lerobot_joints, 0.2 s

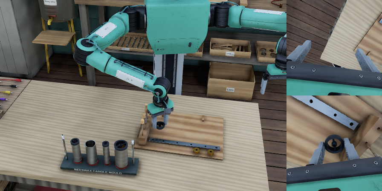R joints 91 34 -107 101 88 -74 44, 571 -137 851, 0 0 -100, 39 -92 0, 46. L joints 101 54 -91 91 97 -97 37, 622 356 1048, 0 0 -100, 0 -100 0, 110. Torso joints 600. Camera 1808 -307 1923, -81 6 -59, 8 100 -1
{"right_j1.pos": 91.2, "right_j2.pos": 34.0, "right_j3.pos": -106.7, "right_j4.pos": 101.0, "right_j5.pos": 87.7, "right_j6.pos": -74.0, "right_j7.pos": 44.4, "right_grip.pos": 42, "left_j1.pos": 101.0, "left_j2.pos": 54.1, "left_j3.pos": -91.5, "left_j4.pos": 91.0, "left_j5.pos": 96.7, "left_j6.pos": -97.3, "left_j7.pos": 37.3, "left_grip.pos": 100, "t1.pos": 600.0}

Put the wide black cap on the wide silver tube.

{"right_j1.pos": 94.9, "right_j2.pos": 34.7, "right_j3.pos": -104.3, "right_j4.pos": 102.3, "right_j5.pos": 91.4, "right_j6.pos": -77.8, "right_j7.pos": 44.1, "right_grip.pos": 33, "left_j1.pos": 101.1, "left_j2.pos": 54.1, "left_j3.pos": -91.5, "left_j4.pos": 90.9, "left_j5.pos": 96.7, "left_j6.pos": -97.4, "left_j7.pos": 37.2, "left_grip.pos": 100, "t1.pos": 599.0}
